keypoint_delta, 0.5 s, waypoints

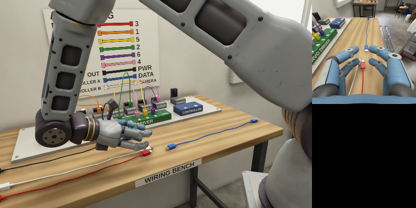R -51 302 568, 78 39 49, 53 -2 -85, 23, tips 18 -19 146, 18 19 146, -18 19 146, -18 -19 146. Camera 376, -1 34 94, 100 4 0

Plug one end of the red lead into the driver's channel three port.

R488534490500500500500500500t500500500r500500500
